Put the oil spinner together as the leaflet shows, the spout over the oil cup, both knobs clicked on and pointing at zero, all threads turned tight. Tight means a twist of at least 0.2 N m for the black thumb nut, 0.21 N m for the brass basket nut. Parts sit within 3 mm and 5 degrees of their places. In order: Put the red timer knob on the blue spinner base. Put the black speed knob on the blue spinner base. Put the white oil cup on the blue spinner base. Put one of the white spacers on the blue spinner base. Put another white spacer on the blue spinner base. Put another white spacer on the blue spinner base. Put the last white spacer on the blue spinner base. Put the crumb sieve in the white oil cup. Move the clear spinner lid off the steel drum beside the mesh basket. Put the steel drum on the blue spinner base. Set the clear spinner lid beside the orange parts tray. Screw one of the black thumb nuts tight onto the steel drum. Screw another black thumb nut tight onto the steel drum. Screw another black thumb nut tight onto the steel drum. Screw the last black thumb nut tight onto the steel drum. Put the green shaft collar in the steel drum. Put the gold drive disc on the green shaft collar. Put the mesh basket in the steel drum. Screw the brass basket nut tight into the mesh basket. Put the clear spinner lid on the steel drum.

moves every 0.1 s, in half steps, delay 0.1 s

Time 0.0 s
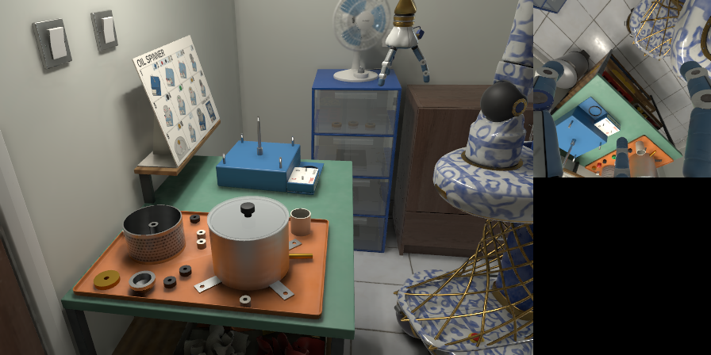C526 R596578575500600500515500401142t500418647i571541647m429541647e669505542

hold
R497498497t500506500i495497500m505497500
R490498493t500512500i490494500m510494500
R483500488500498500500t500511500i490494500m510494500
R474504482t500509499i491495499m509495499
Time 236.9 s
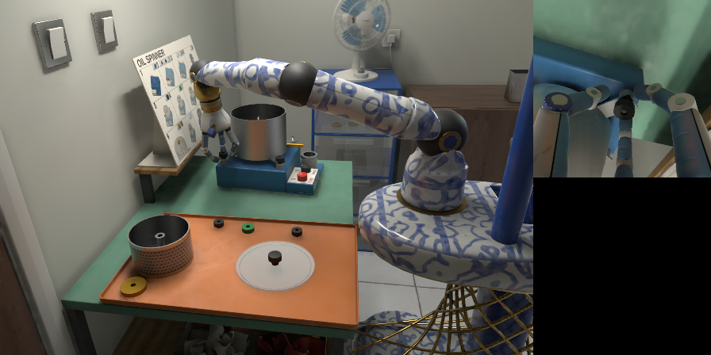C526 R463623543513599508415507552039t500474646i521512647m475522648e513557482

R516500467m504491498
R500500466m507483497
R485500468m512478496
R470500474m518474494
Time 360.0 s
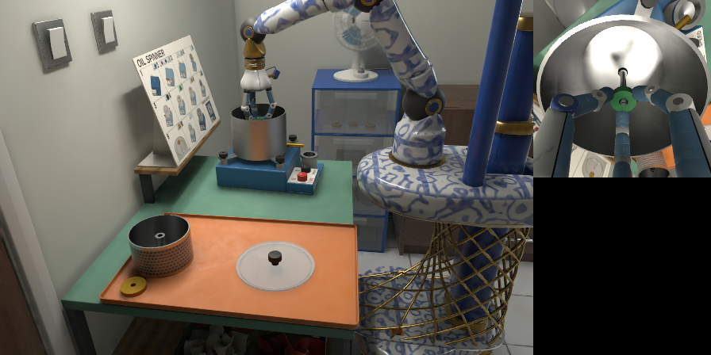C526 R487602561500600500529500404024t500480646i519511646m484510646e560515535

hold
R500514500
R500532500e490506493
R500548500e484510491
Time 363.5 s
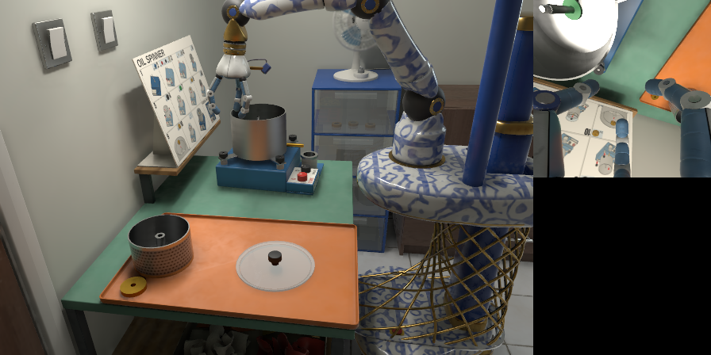C526 R466588529487599493462488408063t500461646i535520647m466520647e555520524

R448574412485552508500e469538451
R460594433487540507500
R474602456490528505500
R486590479494514505500
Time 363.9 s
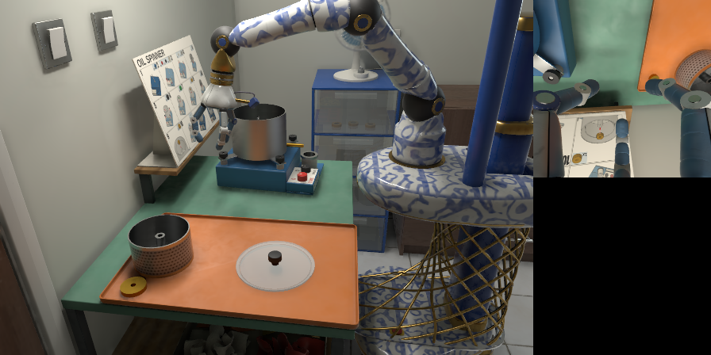C526 R457606515481598490436480426063t500461646i535520647m466520647e549528515

R495568490497506503500
R499538497
hold
hold
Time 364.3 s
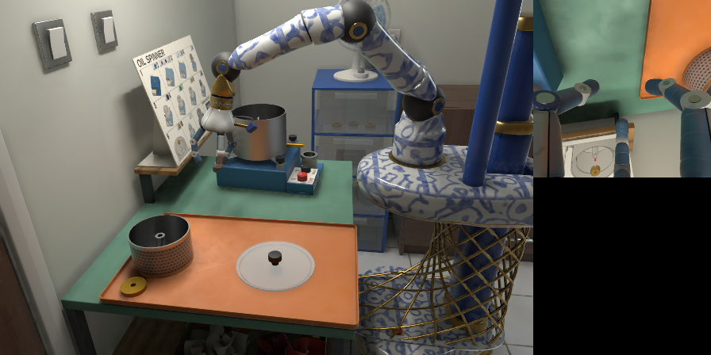C526 R456616513479597489435478428063t500461646i535520647m466520647e547530514

hold
B500501500
B500506500
B500514500
R501500498 B500522500
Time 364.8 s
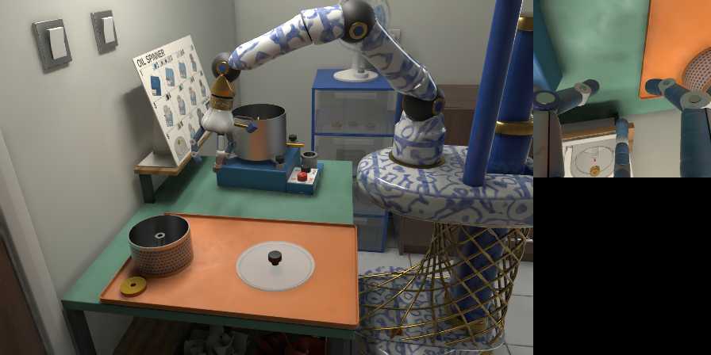C526 R456615512479597489435478428063t500461646i535520647m466520647e546530512

B500528500
B500534500
B500540499
B500545499
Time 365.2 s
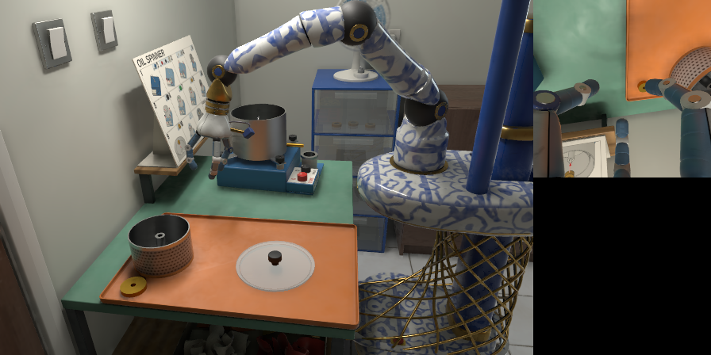C526 R454615499479597489435478428063t500461646i535520647m466520647e544530498

B500549500
B500551500
B500553500
B499554500
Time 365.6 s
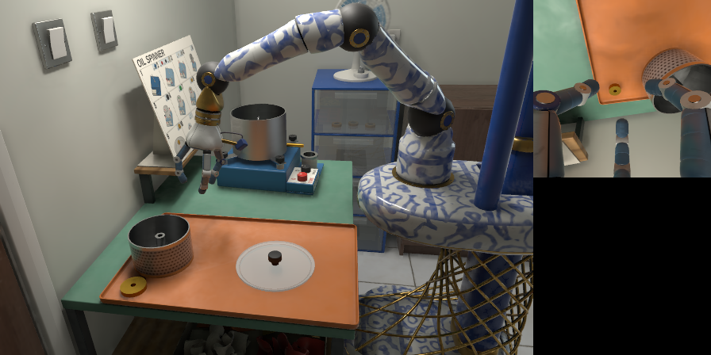C526 R450615479479597489435478428063t500461646i535520647m466520647e540530477

B499553499
B500551499
B500548500
B500544500
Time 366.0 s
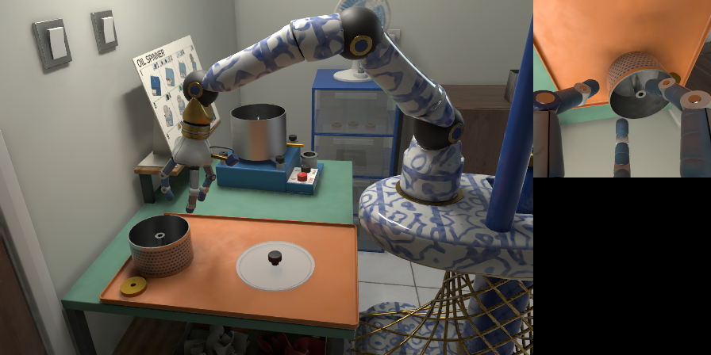C526 R446615458479597489435478428063t500461646i535520647m466520647e536530456

B500539500
B500534500
B500528500
B500520500
